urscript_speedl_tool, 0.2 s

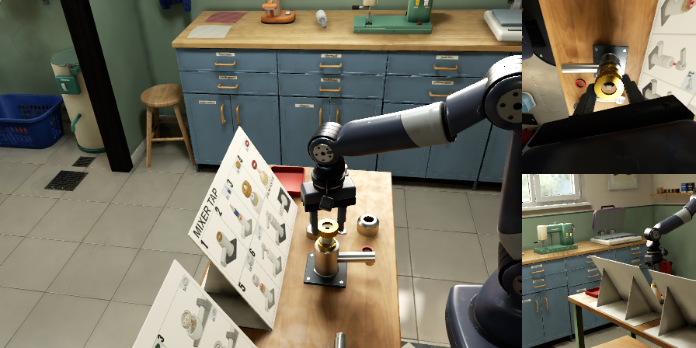R 110 707 781, 2 100 0, -99 2 -14, 49. Camera 1649, -3 58 82, 100 6 0

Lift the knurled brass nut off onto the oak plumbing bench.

speedl(in_tool([0.034, 0.010, -0.130, -0.01, 0.01, 0.67]), a=5)
rq_move(163)
